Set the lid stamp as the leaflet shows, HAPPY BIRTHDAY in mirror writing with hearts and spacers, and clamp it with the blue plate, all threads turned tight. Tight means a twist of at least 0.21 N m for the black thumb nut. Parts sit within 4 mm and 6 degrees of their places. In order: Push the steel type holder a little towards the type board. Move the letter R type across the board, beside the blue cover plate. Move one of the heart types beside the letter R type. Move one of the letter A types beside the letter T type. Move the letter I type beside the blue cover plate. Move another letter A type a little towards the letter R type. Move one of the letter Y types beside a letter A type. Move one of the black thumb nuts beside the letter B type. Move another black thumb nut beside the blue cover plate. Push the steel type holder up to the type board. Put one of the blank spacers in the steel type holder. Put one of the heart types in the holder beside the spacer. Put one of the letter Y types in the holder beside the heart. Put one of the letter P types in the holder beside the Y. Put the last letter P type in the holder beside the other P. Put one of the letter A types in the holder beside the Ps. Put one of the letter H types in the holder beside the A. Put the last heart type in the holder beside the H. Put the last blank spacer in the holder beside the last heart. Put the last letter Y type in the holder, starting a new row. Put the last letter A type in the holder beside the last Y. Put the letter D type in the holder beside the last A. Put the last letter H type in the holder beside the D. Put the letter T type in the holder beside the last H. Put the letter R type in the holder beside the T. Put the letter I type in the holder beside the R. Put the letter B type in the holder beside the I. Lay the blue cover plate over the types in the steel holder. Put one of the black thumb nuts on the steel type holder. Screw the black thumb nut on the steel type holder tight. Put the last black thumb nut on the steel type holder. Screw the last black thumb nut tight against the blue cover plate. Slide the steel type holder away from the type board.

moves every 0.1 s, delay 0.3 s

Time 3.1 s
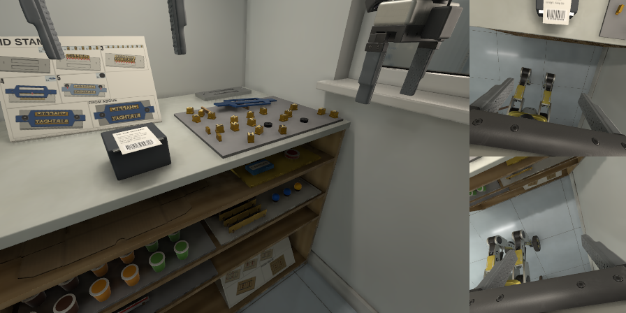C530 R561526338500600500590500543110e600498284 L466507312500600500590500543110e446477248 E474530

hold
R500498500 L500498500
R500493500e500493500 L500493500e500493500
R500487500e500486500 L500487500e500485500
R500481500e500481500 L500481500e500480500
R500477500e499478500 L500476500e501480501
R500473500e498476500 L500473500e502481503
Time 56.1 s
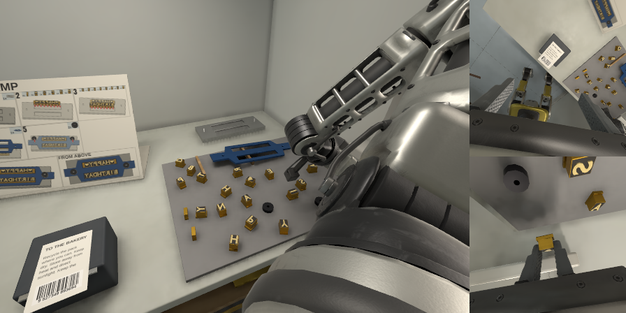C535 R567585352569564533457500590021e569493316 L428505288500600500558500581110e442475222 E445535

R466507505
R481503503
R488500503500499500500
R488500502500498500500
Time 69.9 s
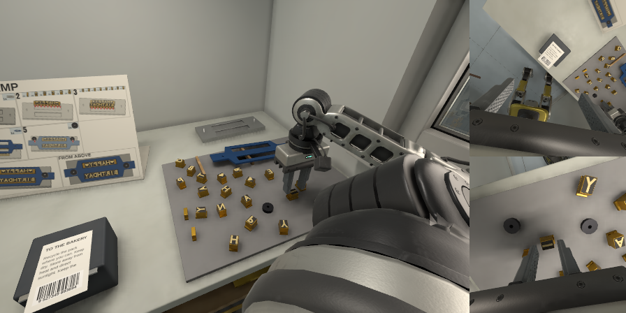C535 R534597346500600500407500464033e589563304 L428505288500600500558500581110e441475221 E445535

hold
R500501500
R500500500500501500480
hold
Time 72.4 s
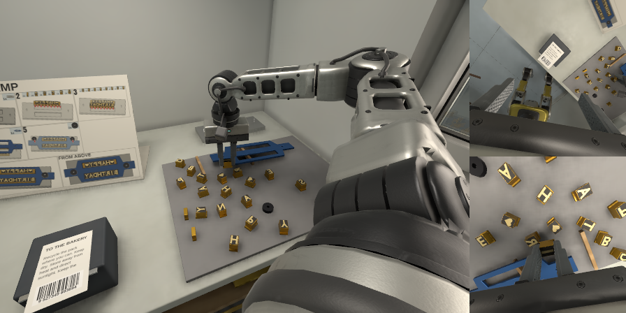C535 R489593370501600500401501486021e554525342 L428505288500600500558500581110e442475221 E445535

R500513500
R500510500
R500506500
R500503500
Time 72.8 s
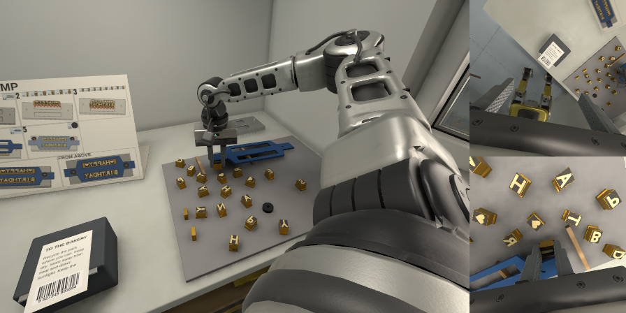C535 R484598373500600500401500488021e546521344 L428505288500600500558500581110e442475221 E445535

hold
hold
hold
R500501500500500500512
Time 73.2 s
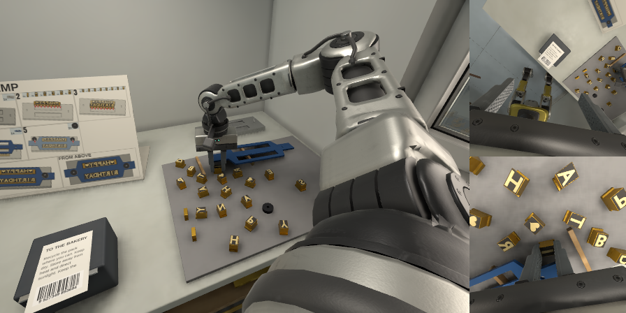C535 R484602373500600500401500488021e545521344 L428505288500600500558500581110e441475221 E445535

hold
hold
hold
R500497500
R500492500
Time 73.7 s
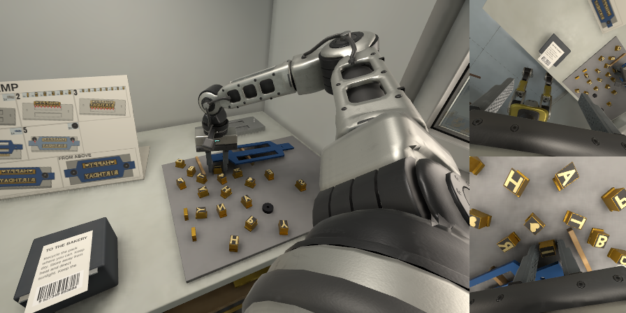C535 R484602373500600500401500488033e545521344 L428505288500600500558500581110e441475221 E445535

R500488500
R500485500
R502486497500503500500
R505490491500509500500
R512494482500518499500
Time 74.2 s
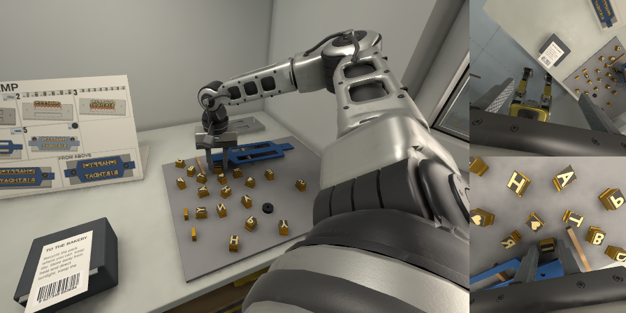C535 R484599373500600500401500488033e546521344 L428505288500600500558500581110e441475221 E445535

R519495471499530499500
R524496462499539500500
R526498458500543500500
R527502457500544500500
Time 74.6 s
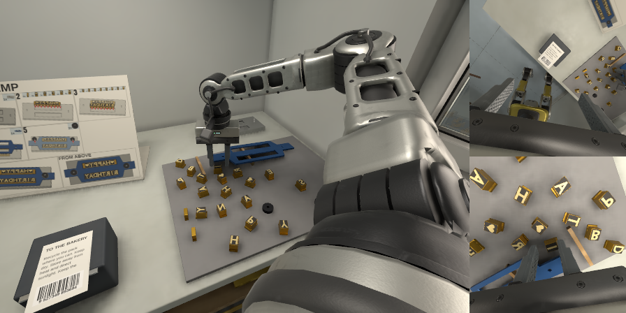C535 R485595370500600500400500498033e551521342 L428505288500600500558500581110e441475221 E445535

R526506459500542500500e528559477
R521507466499535499500e520543479
R516505477499524499500e513525484
R508502488500513499500e505513492
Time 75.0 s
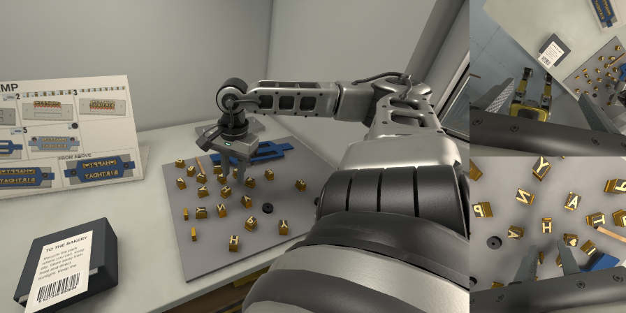C535 R495593354500600500415500552033e567541335 L428505288500600500558500581110e441475221 E445535

R504502495500505499500e502504497
hold
R500500500499500500500
hold
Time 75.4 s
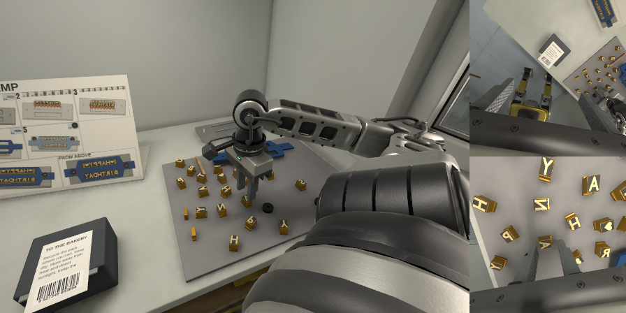C535 R504595341500600501447499585033e573554328 L428505288500600500558500581110e441475221 E445535

hold
R501504500
R501507499
R501511499
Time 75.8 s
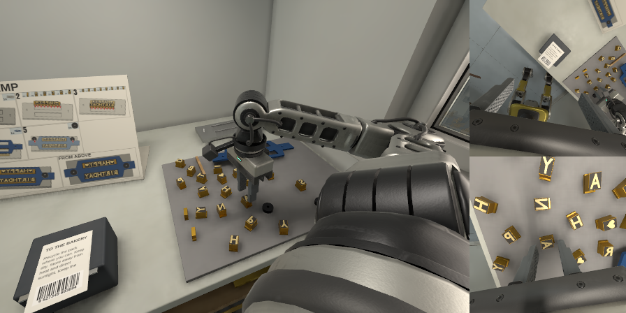C535 R504595341500600500448500586033e574554328 L428505288500600500558500581110e441475221 E445535

R500513500
R500511500
R500507500
hold
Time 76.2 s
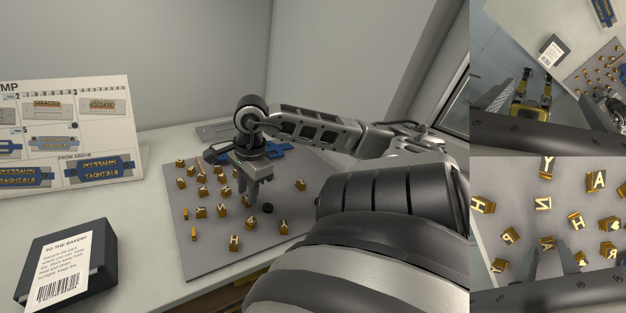C535 R504597341500600500448500585033e574555327 L428505288500600500558500581110e441475221 E445535

R500501500
R500500500500500500479
hold
hold
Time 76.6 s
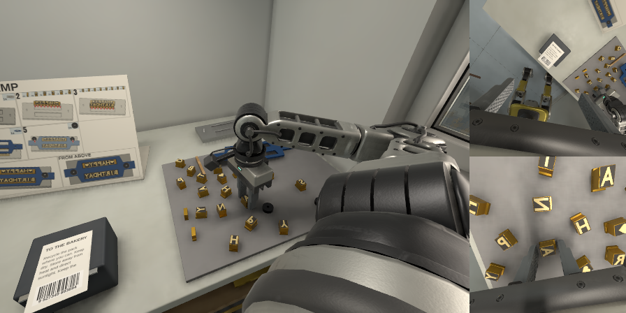C535 R504602340500600500448500585033e574555327 L428505288500600500558500581110e441475221 E445535

hold
R500499500
R500493500
R499487500
R499483501
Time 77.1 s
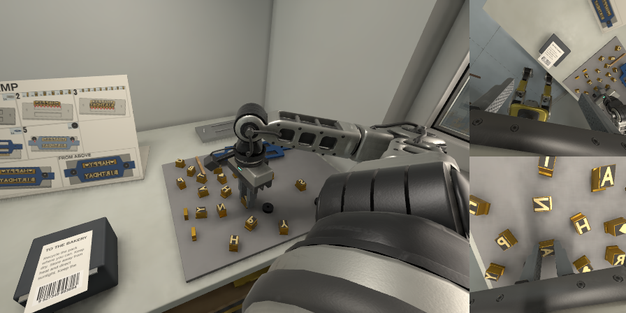C535 R504602340500600500448500585021e574555327 L428505288500600500558500581110e441475221 E445535

R499483504
R496487513
R493494522
R493502523
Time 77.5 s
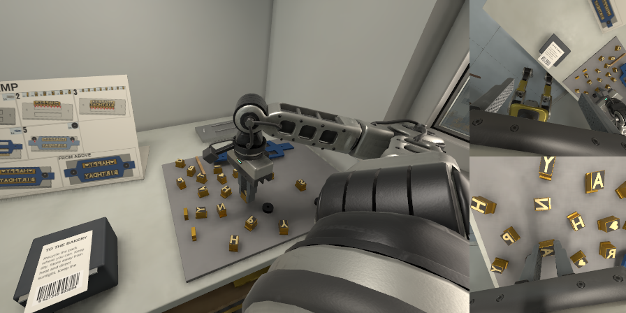C535 R504597341500600500448500585021e574555328 L428505288500600500558500581110e441475221 E445535

R495508518
R497512510
R499515503
R500514500
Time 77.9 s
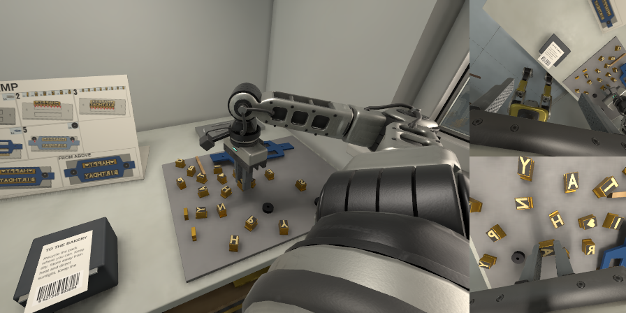C535 R501595349500600499448501585021e571549331 L428505288500600500558500581110e442475221 E445535

R500510500
R500506500
R500503499
hold
